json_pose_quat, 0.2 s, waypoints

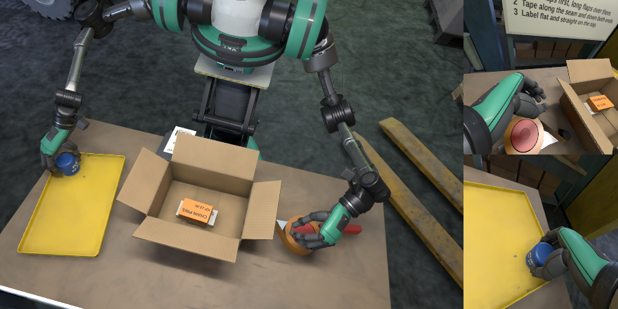R 517 -419 41, 9 15 -98, 87 -49 1, 49, tips 16 15 124, 21 78 125, 4 80 125, -13 73 122, -27 75 109. L 570 311 152, 1 -71 -70, -100 -2 0, 8, tips 15 -35 125, 21 -58 126, 4 -58 125, -12 -59 122, -28 -61 109. Base. Camera 881 155 875, -56 -8 -83, -25 96 8
{"right": {"position": [0.517, -0.419, 0.041], "rotation": [0.040, -0.859, -0.504, -0.077], "gripper": 0.049, "thumb": [0.016, 0.015, 0.124], "index": [0.021, 0.078, 0.125], "middle": [0.004, 0.080, 0.125], "ring": [-0.013, 0.073, 0.122], "little": [-0.027, 0.075, 0.109]}, "left": {"position": [0.570, 0.311, 0.152], "rotation": [0.271, 0.657, -0.647, 0.277], "gripper": 0.008, "thumb": [0.015, -0.035, 0.125], "index": [0.021, -0.058, 0.126], "middle": [0.004, -0.058, 0.125], "ring": [-0.012, -0.059, 0.122], "little": [-0.028, -0.061, 0.109]}, "base": [0.000, 0.000, 0.000]}

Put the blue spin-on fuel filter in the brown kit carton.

{"right": {"position": [0.517, -0.419, 0.042], "gripper": 0.035, "thumb": [0.016, 0.036, 0.120], "index": [0.020, 0.065, 0.123], "middle": [0.005, 0.071, 0.123], "ring": [-0.013, 0.071, 0.121]}, "left": {"thumb": [0.015, -0.035, 0.124], "index": [0.021, -0.058, 0.125], "middle": [0.004, -0.057, 0.125], "ring": [-0.013, -0.059, 0.122]}}
